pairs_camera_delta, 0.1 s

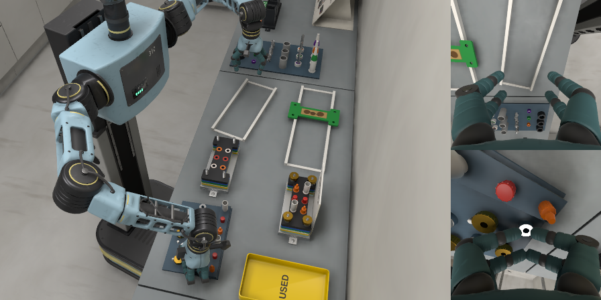R -96 336 1176, -19 69 70, 28 72 -63, 10, tips 19 -13 109, 19 13 109, -19 7 108, -19 -7 108. L 85 -301 1519, -1 66 75, -97 -17 14, 67, tips 19 41 131, 19 -41 131, -19 -41 131, -19 41 131. Base. Camera 1115, 1 -66 -75

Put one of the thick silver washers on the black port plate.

R: position x=+2 y=-22 z=-13 rotation rx=+0.0 ry=-1.4 rz=-1.5 grip=-10 thumb thumb_x=+0 thumb_y=+1 thumb_z=-1 index index_x=+0 index_y=-3 index_z=-1 middle middle_x=+0 middle_y=-2 middle_z=-1 ring ring_x=+0 ring_y=+1 ring_z=-1 | L: position x=+0 y=+0 z=+0 rotation rx=+0.1 ry=+0.0 rz=+0.0 grip=+1 thumb thumb_x=+0 thumb_y=+0 thumb_z=+0 index index_x=+0 index_y=-1 index_z=+0 ring ring_x=+0 ring_y=+1 ring_z=+0 | base forward=+0 left=+0 turn_left=+0.0
